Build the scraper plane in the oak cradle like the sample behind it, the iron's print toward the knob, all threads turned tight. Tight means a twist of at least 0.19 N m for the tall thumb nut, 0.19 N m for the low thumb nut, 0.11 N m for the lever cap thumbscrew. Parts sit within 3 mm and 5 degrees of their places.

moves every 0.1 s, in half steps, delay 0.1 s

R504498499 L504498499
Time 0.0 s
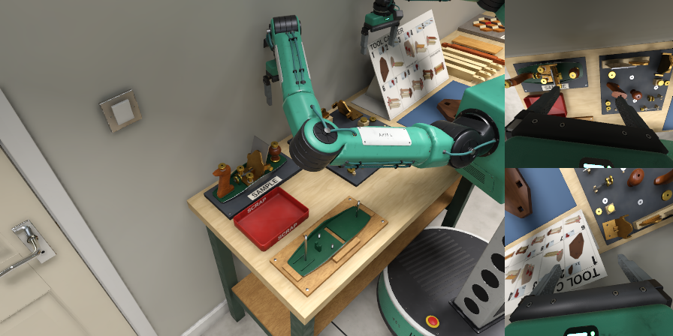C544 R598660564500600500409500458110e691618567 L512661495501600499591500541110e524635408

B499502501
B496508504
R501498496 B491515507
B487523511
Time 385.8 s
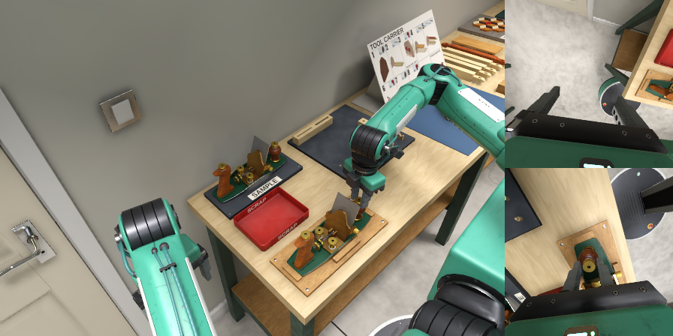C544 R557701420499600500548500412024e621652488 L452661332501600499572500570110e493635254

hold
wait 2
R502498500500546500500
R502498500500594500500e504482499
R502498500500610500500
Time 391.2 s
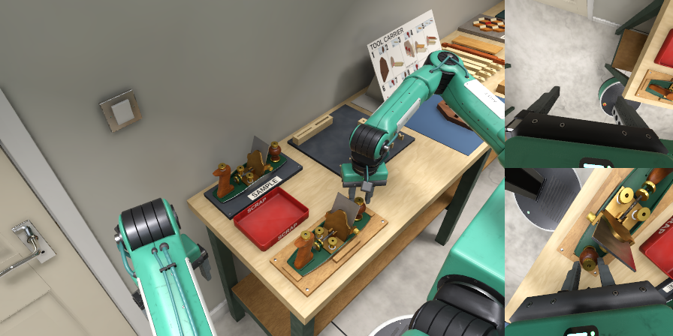C544 R557701420500600500401500490033e622642487 L452661332501600499572500570110e493635254

R504498499500390500500e496518503
R504498499500388500500
R502498500500388500500
R502500500500390500500e494518501
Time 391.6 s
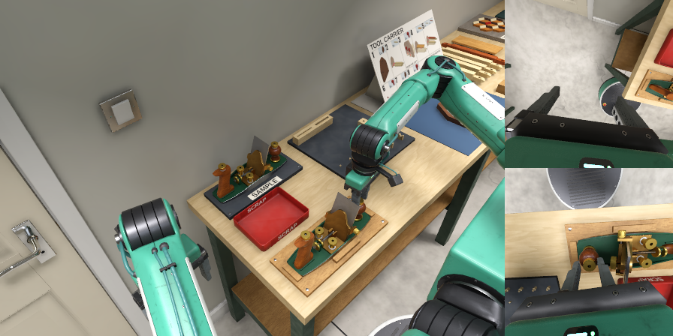C544 R557701420499600500441499419033e622646488 L452661331501600499572500570110e493635254

R502500500500390500500
R502498500500388500500
R504498499500396500500
R504498499500436500500
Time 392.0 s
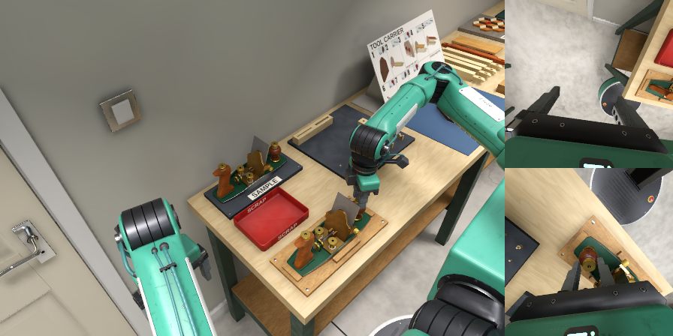C544 R557701420500600500521500402033e621651488 L452661331501600499572500570110e493635254

R502498502500478500500e500498500
hold
hold
R504500499
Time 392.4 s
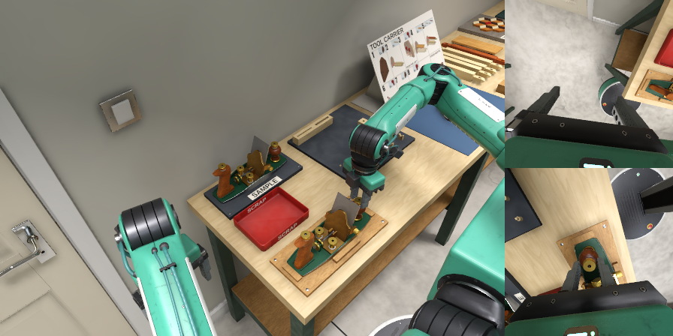C544 R557701420500600500547500412033e621652488 L452661331501600499572500570110e493635254

R504500499500500502467
hold
R502498500500500500500
hold
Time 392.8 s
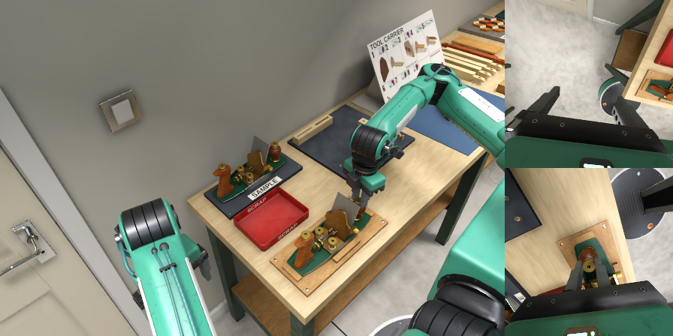C544 R557701420499600500547500412023e621652488 L452661331501600499572500570110e493635254

hold
hold
R502498500500546500500
R502498500500594500500
R502498500500610500500
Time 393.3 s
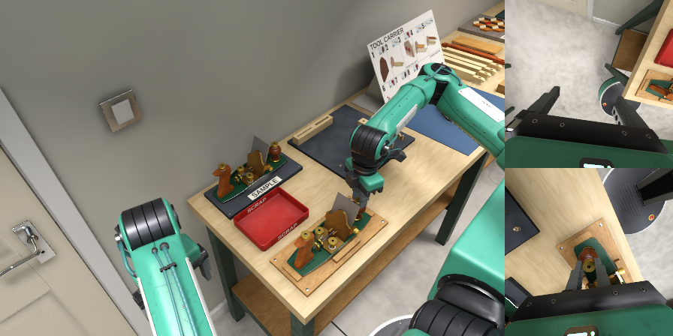C544 R557701420500600500515500401023e621651488 L453661332501600499572500570110e493635254

R502498502500610500500e504478497
R502498502500612500500
R502498502500612500500
R502496502502610500500
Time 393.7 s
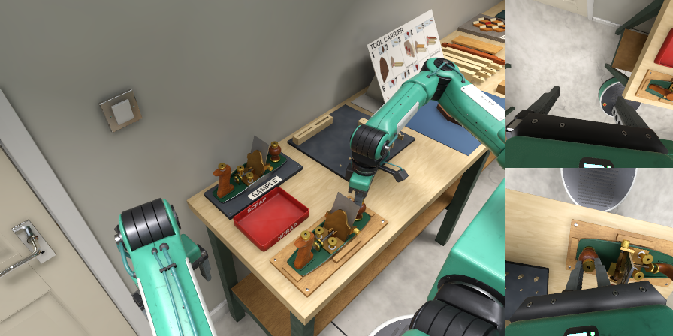C544 R557701420499600499445499416023e622647488 L452661331501600499572500570110e493635254

R502496502502610500500e501474496
R502496502500612500500
R502496502500612500500
R502496502500612498500e501476494
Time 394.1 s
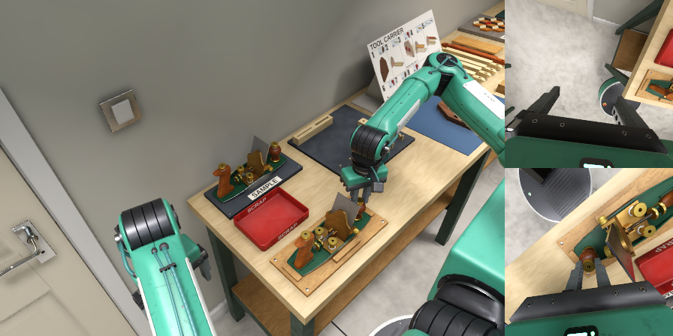C544 R557701420499600500401499484023e622643487 L452661331501600499572500570110e493635254

R502496502500612498500
R504496501500612500500
R504496501502610500500e503472493
R504496501502610498500
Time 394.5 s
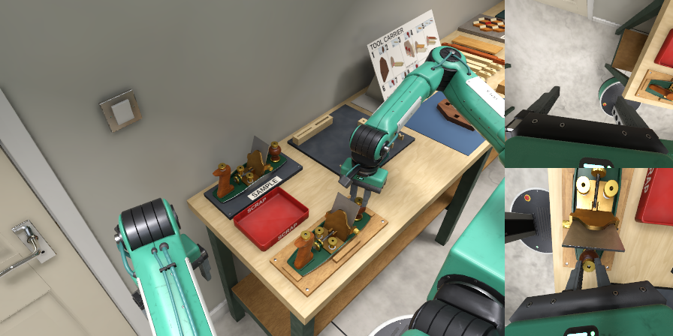C544 R556701420499600500429500571023e623637486 L452661332501600499572500570110e493635254

R504496501500612498500
R504496501500612500500e502470489
R504496501500612500500
R504496501500610500500
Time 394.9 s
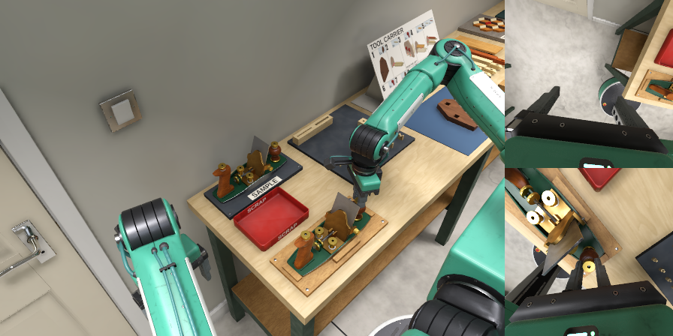C544 R556701420499600500495500600023e624632484 L452661332501600499572500570110e493635254

R506496501500610498500e502468487
R506496499500612498500
R504496499500612498500
R504496499500610498500
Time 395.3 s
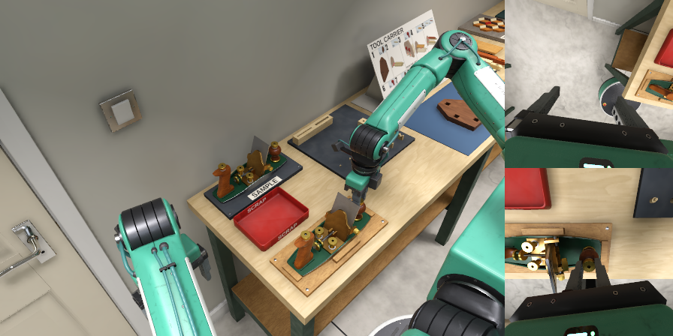C544 R556702420499600500571501570023e624625482 L452661332501600499572500570110e493635254

R504496499500610498500e500462480
R504496499500612498500
R504496499500604498500
R504494497500564498500
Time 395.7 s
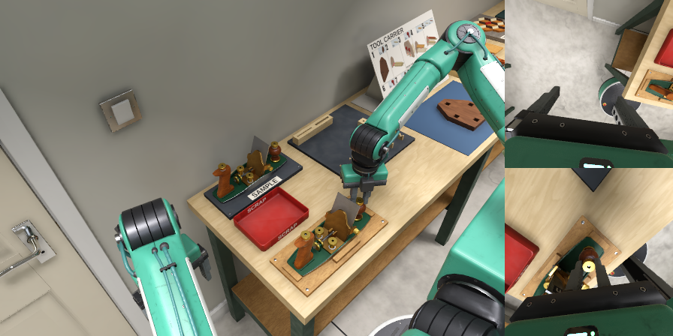C544 R557702420499600500599501486023e625616477 L452661332501600499572500570110e493635254

R504494497500524500510
R502494498500504500500
R502496500
hold
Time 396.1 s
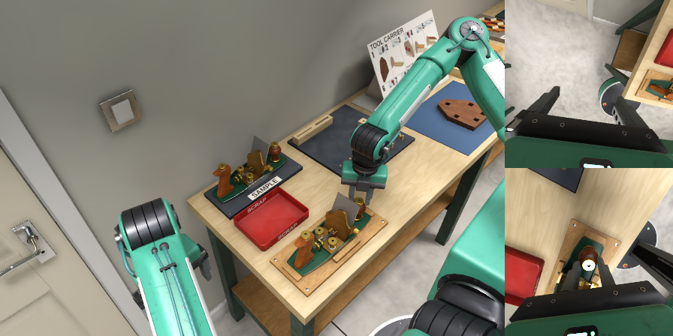C544 R557701420499600500597501476033e625615476 L453661331501600499572500570110e493635254

R504500501500492500500
R504500501500456500500
R504500499500418500500
R502498500500400500500
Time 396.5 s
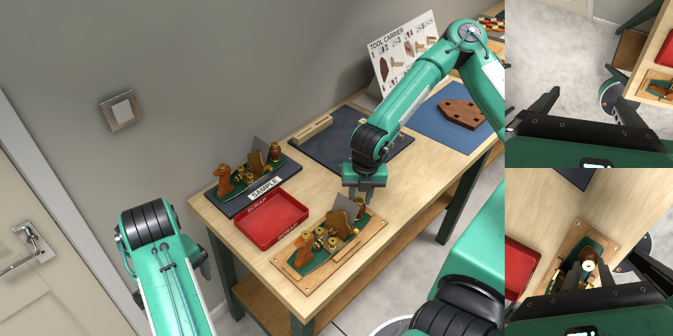C544 R557701420500600500600500499033e625616477 L452661331501600499572500570110e493635254

R502498502500396500500
R502500500500396500500e494530513
R502500500500396502500
R504498499500396502500
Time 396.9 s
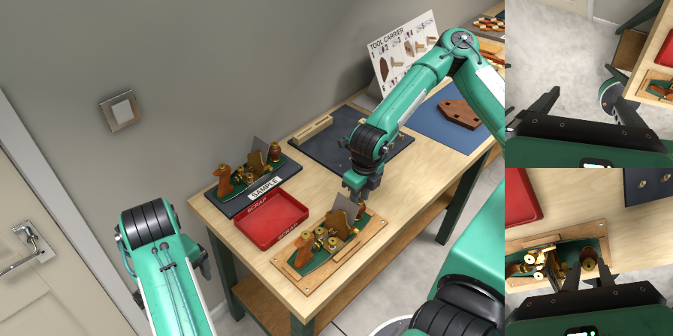C544 R557701420500600500572500569033e624624481 L452661332501600499572500570110e493635254

R504498499500396500500
R502498502500396500500e496526509
R502500500498396500500
R502498500498396500500
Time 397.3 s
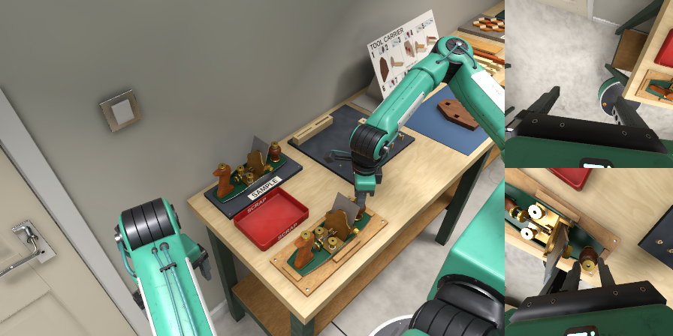C544 R557701420500600500502500600033e624630484 L452661332501600499572500570110e493635254

R504500499500396502500e495526507
R504500499500396502500
R504498499500396500500
R502498502500396500500e495524505
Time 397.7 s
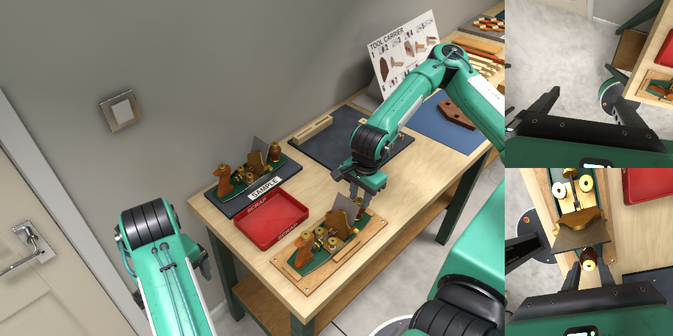C544 R557701420500600500424500565033e623637486 L452661331501600499572500570110e493635254

R502498500500396500500
R502500500500396500500
R502500500500396500500e497524507
R502498500500396500500
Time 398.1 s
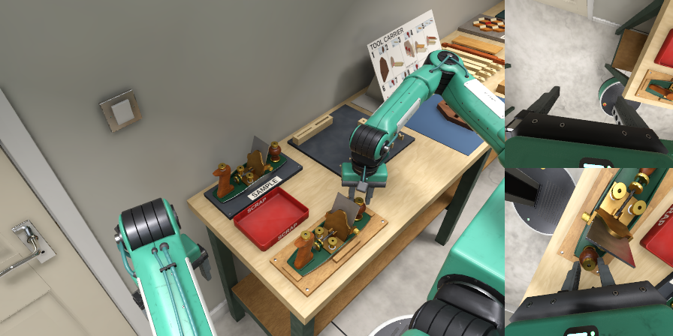C544 R557701420500600500400500502033e622641487 L452661331501600499572500570110e493635254

R504498499500396500500e496518503
R504498499498396500500
R502500500498396500500
R502500502500396500500e496516503
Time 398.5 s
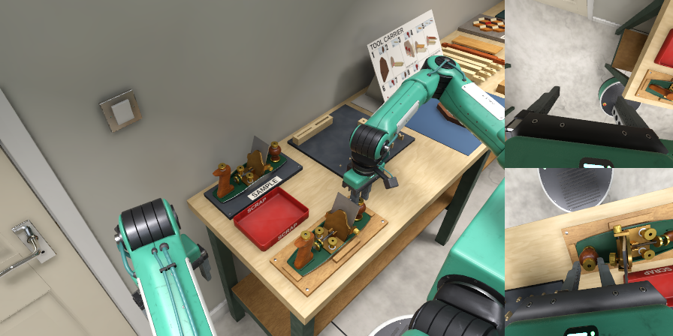C544 R557701420500600499428499431033e622646488 L452661331501600499572500570110e493635254

R502500502500404500500
R502498500500440502500
R502498500500478502500
R504498499
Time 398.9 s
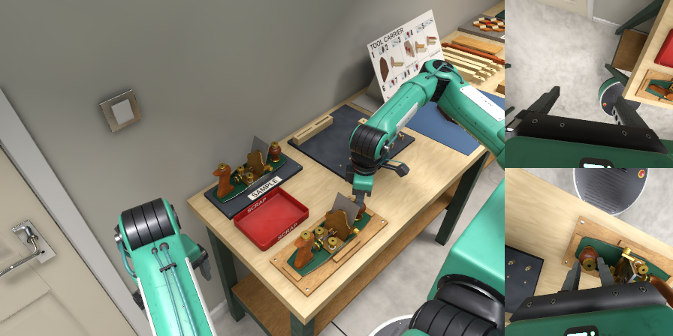C544 R556701420499600500476500403033e621649488 L452661332501600499572500570110e493635254

hold
hold
R502498500500500500467
hold
hold
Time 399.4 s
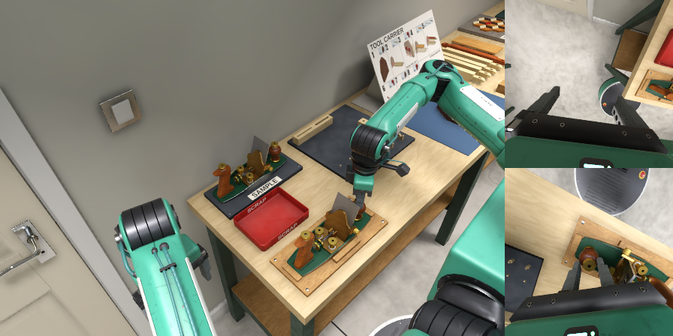C544 R557701420499600500477499403023e621649488 L452661331501600499572500570110e493635254

hold
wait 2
R502498502500546500500
R502498502500590500500
R502498502500606500500e501478496
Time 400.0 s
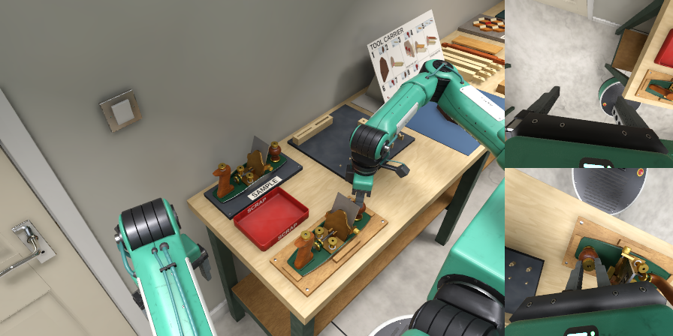C544 R557701420499600500455499411023e622648488 L452661331501600499572500570110e493635254

R502498502500608500500
R504498501500608500500
R504498501500608498500e501478494
R504498501500608498500
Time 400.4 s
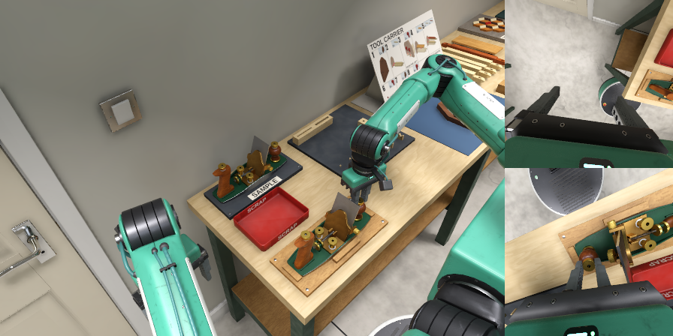C544 R557701420499600500408499461023e622644487 L452661331501600499572500570110e493635254

R504498501500610500500
R504498501502610500500
R504498501502608498500e499472492
R504498501500608498500
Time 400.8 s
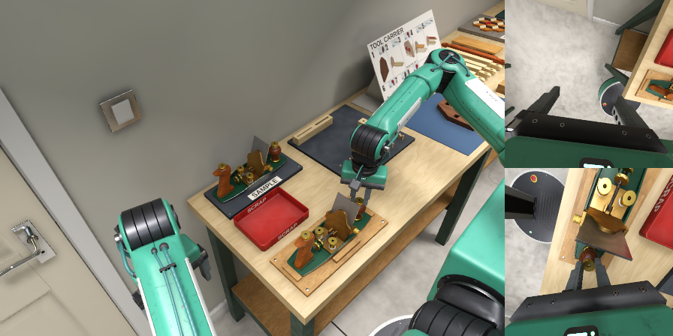C544 R557701420499600500408499540023e623640487 L452661331501600499572500570110e493635254

R504498501500608500500
R504498501500608500500
R504498499500608498500e500470490
R504498499500608498500
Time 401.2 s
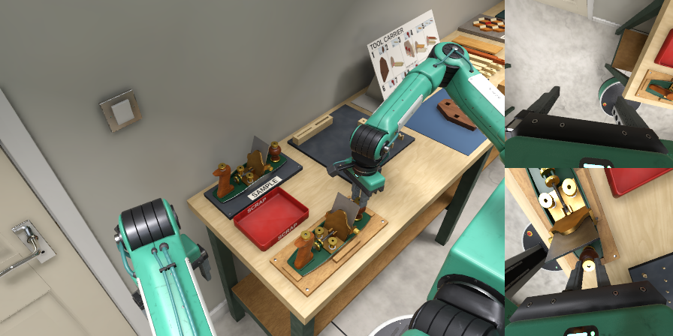C544 R556701420499600500465500594023e623634485 L452661331501600499572500570110e493635254

R504496499500608498500
R504496499500608500500
R504496499500608500500e501468486
R504496499500608500500
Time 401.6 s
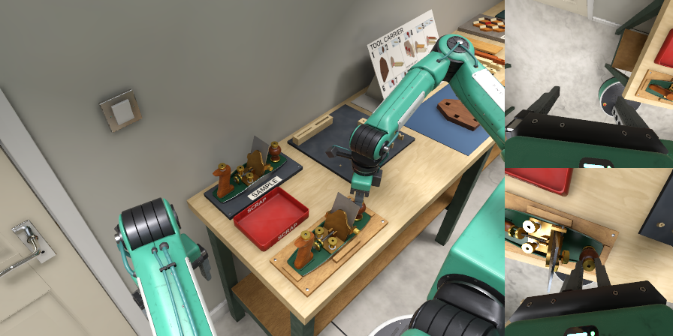C544 R557701420499600500553501585023e624626482 L452661332501600499572500570110e493635254

R504496499500608498500
R504496499500610498500
R502496502500604500500
R502496502500564500500
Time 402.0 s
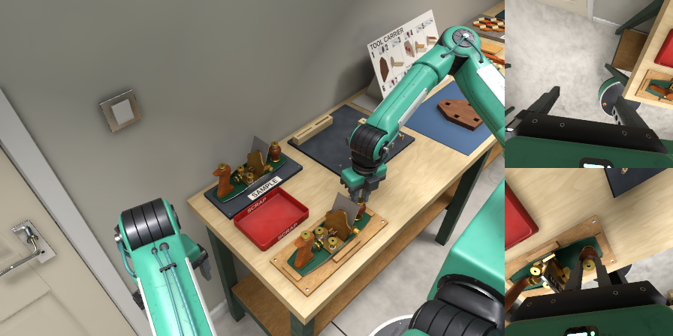C544 R557701420500600499595500531025e625621480 L452661331501600499572500570110e493635254

R502498500500524500500
hold
hold
R502498500500546500500e499478486
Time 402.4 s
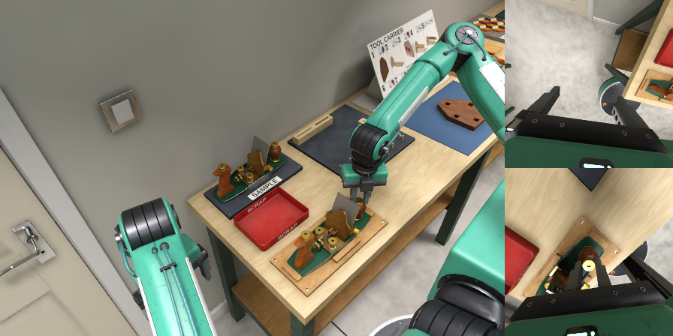C544 R557701420500600500600500502024e625619479 L453661332501600499572500570110e493635254

R502498500500586500500
R504498499500564500500
hold
R502498502500506500500
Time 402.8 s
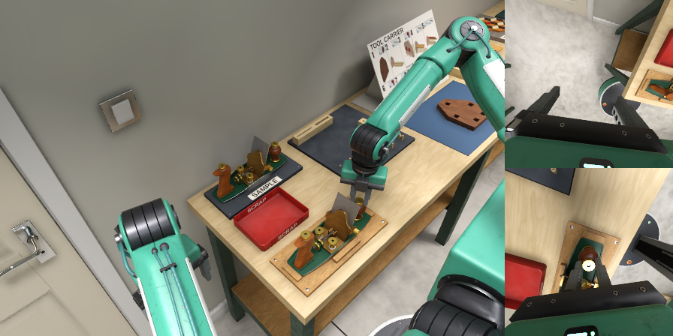C544 R557701420499600500593500463024e625614476 L452661331501600500572499570110e493635254

hold
R502498502500502500510
R502498502500502500509
hold
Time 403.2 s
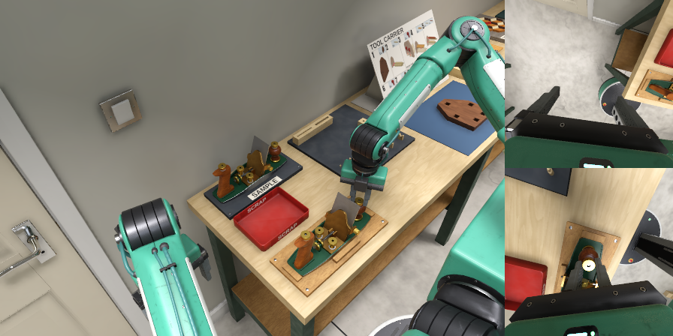C544 R557701420499600500592500462034e625614476 L452661331501600499572500570110e493635254

R504498499
R504496497
R504484499
R502472500
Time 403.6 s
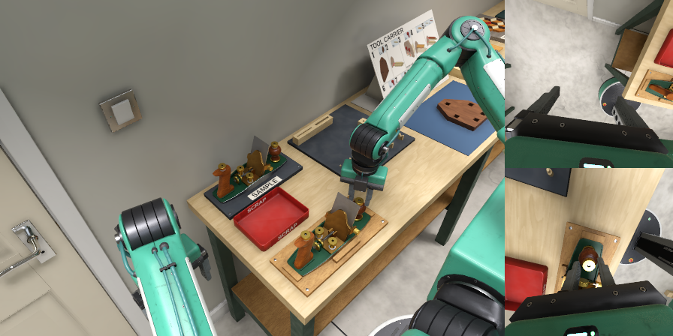C544 R557701420500600500592500461033e625614476 L452661332501600499572500570110e493635254

R502462500
R504454501500498500540
R509448503500498500540
R513442506500500500540
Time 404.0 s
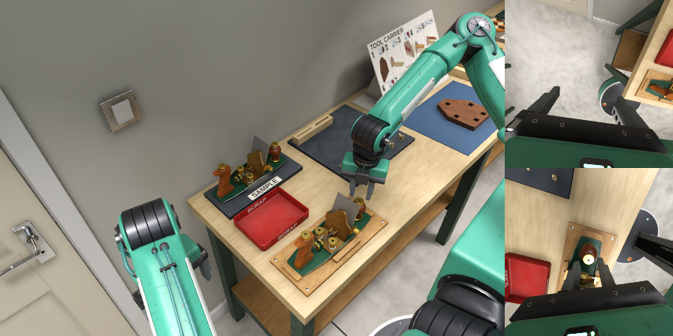C544 R557693420500600500592500462034e628611475 L452661331501600499572500570110e493635254

R519432507500500500524
R522424508
R519430507
R517440505
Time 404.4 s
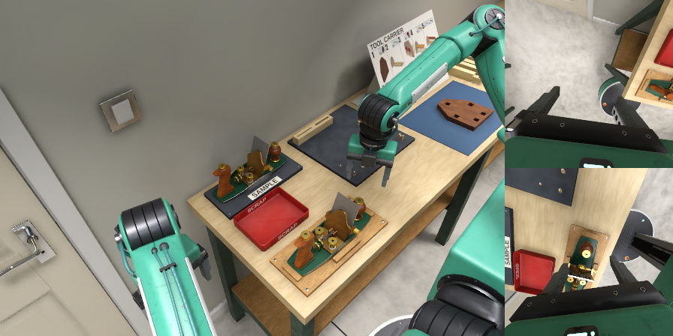C544 R560679422499600500592500462080e636607475 L452661332501600499572500570110e493635254

R513458504
R509474503500498500500
R507486503
R504494501
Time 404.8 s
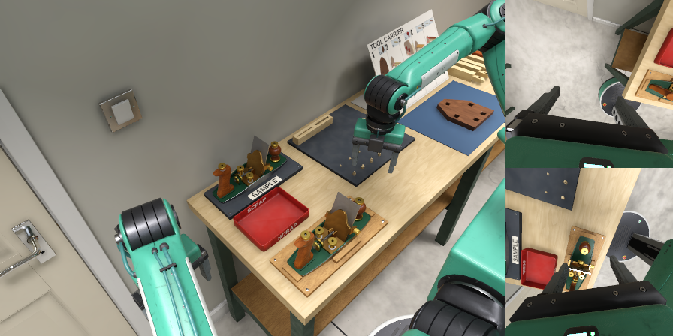C544 R562670422500600500593500462080e640604474 L452661331501600499572500570110e493635254

hold
hold
hold
hold
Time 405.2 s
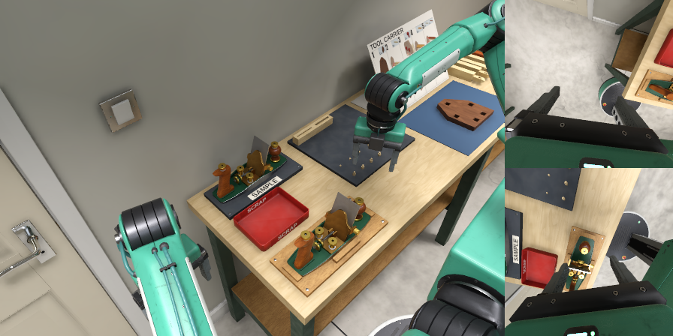C544 R562669423500600500593500463080e641604474 L452661332501600499572500570110e493635254

hold
hold
hold
hold
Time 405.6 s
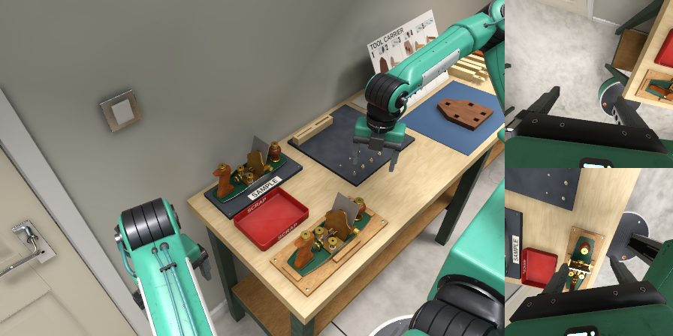C544 R562669423500600500593500463080e641604474 L452661332501600499572500570110e493635254

done
